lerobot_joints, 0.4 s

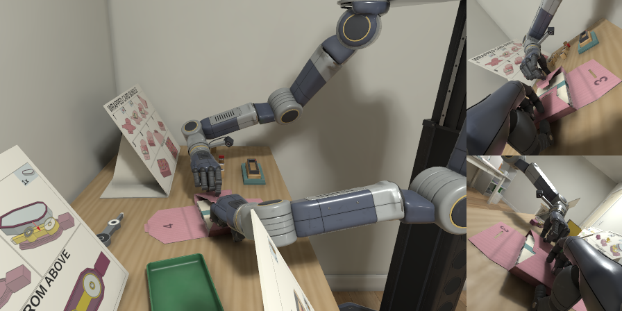R joints 48 42 -56 40 99 -92 -112, 475 -220 21, 2 48 -88, 4 88 48, 26, tips 16 18 106, 16 75 108, 6 44 74, -10 40 66, -21 39 59. L joints -10 25 -6 55 69 -67 -91, 482 -80 15, 4 -45 -89, -9 89 -45, 5, tips 17 -33 104, 18 -61 105, 7 -44 66, -10 -40 60, -22 -40 54. Torso joints 643. Base. Camera 702 507 430, -33 -88 -35, -94 35 2
{"right_j1.pos": 47.9, "right_j2.pos": 41.7, "right_j3.pos": -55.9, "right_j4.pos": 40.5, "right_j5.pos": 99.1, "right_j6.pos": -91.5, "right_j7.pos": -111.7, "right_grip.pos": 27, "right_thumb_x.pos": 16.1, "right_thumb_y.pos": 18.4, "right_thumb_z.pos": 106.4, "right_index_x.pos": 16.2, "right_index_y.pos": 74.8, "right_index_z.pos": 108.0, "right_middle_x.pos": 6.2, "right_middle_y.pos": 43.5, "right_middle_z.pos": 74.1, "right_ring_x.pos": -9.7, "right_ring_y.pos": 40.0, "right_ring_z.pos": 66.1, "right_little_x.pos": -21.3, "right_little_y.pos": 38.5, "right_little_z.pos": 59.1, "left_j1.pos": -10.0, "left_j2.pos": 25.1, "left_j3.pos": -5.8, "left_j4.pos": 54.5, "left_j5.pos": 68.6, "left_j6.pos": -67.2, "left_j7.pos": -91.0, "left_grip.pos": 5, "left_thumb_x.pos": 16.8, "left_thumb_y.pos": -33.2, "left_thumb_z.pos": 104.5, "left_index_x.pos": 18.3, "left_index_y.pos": -61.5, "left_index_z.pos": 105.0, "left_middle_x.pos": 6.6, "left_middle_y.pos": -44.0, "left_middle_z.pos": 66.4, "left_ring_x.pos": -9.8, "left_ring_y.pos": -39.8, "left_ring_z.pos": 60.2, "left_little_x.pos": -21.9, "left_little_y.pos": -39.6, "left_little_z.pos": 54.4, "t1.pos": 643.1, "forward.pos": 0.0, "left.pos": 0.0, "turn_left.pos": 0.0}

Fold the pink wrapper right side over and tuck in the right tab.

{"right_j1.pos": 49.8, "right_j2.pos": 41.6, "right_j3.pos": -59.5, "right_j4.pos": 45.0, "right_j5.pos": 98.3, "right_j6.pos": -88.8, "right_j7.pos": -108.6, "right_grip.pos": 27, "right_thumb_x.pos": 16.4, "right_thumb_y.pos": 18.9, "right_thumb_z.pos": 106.5, "right_index_x.pos": 16.2, "right_index_y.pos": 74.7, "right_index_z.pos": 107.0, "right_middle_x.pos": 6.2, "right_middle_y.pos": 43.5, "right_middle_z.pos": 74.2, "right_ring_x.pos": -9.8, "right_ring_y.pos": 39.8, "right_ring_z.pos": 65.6, "right_little_x.pos": -21.1, "right_little_y.pos": 38.6, "right_little_z.pos": 59.1, "left_j1.pos": -10.1, "left_j2.pos": 25.1, "left_j3.pos": -5.9, "left_j4.pos": 54.3, "left_j5.pos": 68.4, "left_j6.pos": -67.0, "left_j7.pos": -91.0, "left_grip.pos": 5, "left_thumb_x.pos": 17.7, "left_thumb_y.pos": -33.1, "left_thumb_z.pos": 104.4, "left_index_x.pos": 17.4, "left_index_y.pos": -62.4, "left_index_z.pos": 106.0, "left_middle_x.pos": 6.6, "left_middle_y.pos": -44.0, "left_middle_z.pos": 66.7, "left_ring_x.pos": -9.9, "left_ring_y.pos": -40.4, "left_ring_z.pos": 60.0, "left_little_x.pos": -21.7, "left_little_y.pos": -39.6, "left_little_z.pos": 54.5, "t1.pos": 642.7, "forward.pos": 0.0, "left.pos": 0.0, "turn_left.pos": 0.0}
